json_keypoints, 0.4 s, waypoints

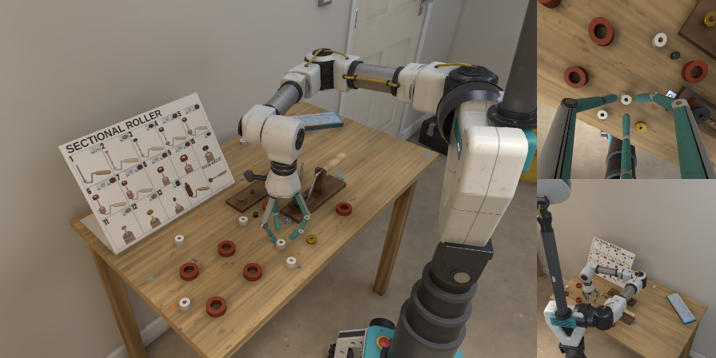R 420 1 826, 0 0 -100, -44 -90 0, 40, tips 0 -26 199, 23 13 200, -23 13 200. Base. Camera 240 731 1555, 23 -77 -59, -96 -29 1
{"arm": {"points": [420.1, 1.3, 946.1, 432.9, 28.4, 826.1, 406.8, -25.6, 826.1], "thumb": [0.0, -26.5, 199.5], "index": [22.9, 13.2, 199.6], "middle": [-22.9, 12.8, 199.8]}, "base": [0.0, 0.0, 0.000]}

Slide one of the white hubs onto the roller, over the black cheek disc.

{"arm": {"points": [419.8, 1.6, 914.1, 432.8, 28.8, 794.2, 406.6, -25.2, 794.1], "thumb": [0.0, -26.7, 199.5], "index": [22.8, 12.7, 199.8], "middle": [-23.2, 12.9, 199.9]}, "base": [0.0, -0.1, 0.000]}
